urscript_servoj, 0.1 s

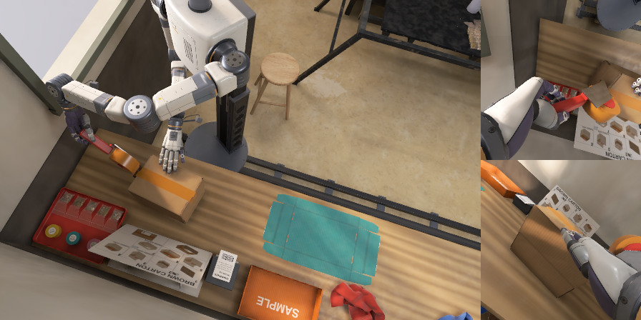R joints -4 0 -55 100 -15 -40 13, 346 183 944, 25 26 -93, 65 67 36, 29, tips 55 104 75, 27 144 97, 5 153 102, -18 145 97, -40 123 85. L joints 84 -5 -94 58 67 -100 -28, 589 15 1154, 13 87 -48, -13 50 86, 17, tips 15 -31 124, 21 -63 126, 3 -61 126, -12 -52 121, -28 -56 109. Torso joints 907. Base. Camera 510 734 2241, -28 -26 -92, -79 61 6
servoj([-0.0739, -0.0019, -0.9609, 1.7418, -0.2561, -0.7035, 0.2247]) # right
rq_move(177) # right
set_thumb([0.055, 0.104, 0.075]) # right
set_index([0.027, 0.144, 0.097]) # right
set_middle([0.005, 0.153, 0.102]) # right
set_ring([-0.018, 0.145, 0.097]) # right
set_little([-0.040, 0.123, 0.085]) # right
servoj([1.4736, -0.0894, -1.6363, 1.0126, 1.1692, -1.7487, -0.4911]) # left
rq_move(211) # left
set_thumb([0.015, -0.031, 0.124]) # left
set_index([0.021, -0.063, 0.126]) # left
set_middle([0.003, -0.061, 0.126]) # left
set_ring([-0.012, -0.052, 0.121]) # left
set_little([-0.028, -0.056, 0.109]) # left
set_torso([0.907])
set_base([0.000, 0.000, 0.0000])

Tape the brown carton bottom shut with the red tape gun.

servoj([-0.0618, -0.0104, -0.9586, 1.7056, -0.2382, -0.7338, 0.2227]) # right
rq_move(216) # right
set_index([0.027, 0.142, 0.099]) # right
set_middle([0.003, 0.137, 0.116]) # right
set_ring([-0.018, 0.143, 0.100]) # right
set_little([-0.040, 0.123, 0.084]) # right
servoj([1.5222, 0.0735, -1.5774, 1.2749, 1.2012, -1.7083, -0.3630]) # left
rq_move(251) # left
set_thumb([0.010, -0.069, 0.105]) # left
set_index([0.020, -0.037, 0.115]) # left
set_middle([0.005, -0.050, 0.122]) # left
set_little([-0.027, -0.055, 0.109]) # left
set_torso([0.911])
set_base([0.000, 0.000, 0.0001])
